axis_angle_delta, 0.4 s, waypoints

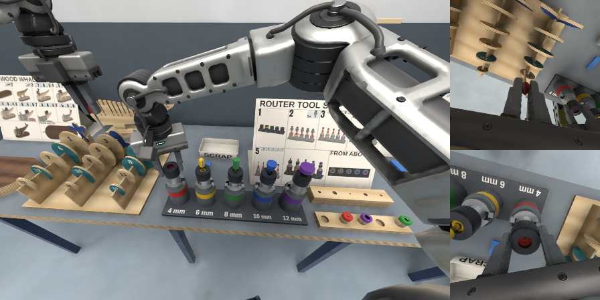R 420 69 155, 0 0 -100, -18 98 0, 40. L 547 244 287, 0 0 -100, -8 -100 0, 10. Base. Camera 122 -18 463, 73 -16 -66, -21 -98 0

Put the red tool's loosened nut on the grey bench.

right position: 0.0 0.0 0.0; rotation: 0.00 0.01 1.00 49.2; gripper: 0.0
left position: 0.0 0.0 0.0; gripper: 0.0
base: 0.0 0.0 0.0
